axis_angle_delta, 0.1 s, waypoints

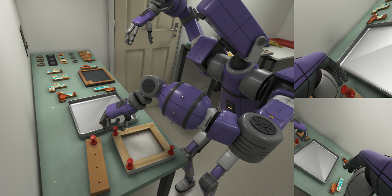R 372 -362 278, 0 0 -100, 100 0 0, 96, tips 15 -12 123, 21 106 124, 4 106 125, -13 107 122. L 614 -89 51, 5 -4 -100, -88 47 -6, 33, tips 15 -22 124, 24 -70 125, 6 -71 125, -10 -41 61. Base. Camera 794 345 481, -49 -69 -53, -85 52 10

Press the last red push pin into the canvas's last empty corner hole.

right position: 0.0 0.0 0.0; thumb: 0.0 0.0 0.0
left position: 0.2 -0.1 1.0; gripper: 3.8; thumb: 0.0 0.1 0.0; index: 0.0 -0.2 0.0; middle: 0.0 -0.2 0.0; ring: 0.0 0.1 0.4
base: 0.0 0.0 0.0
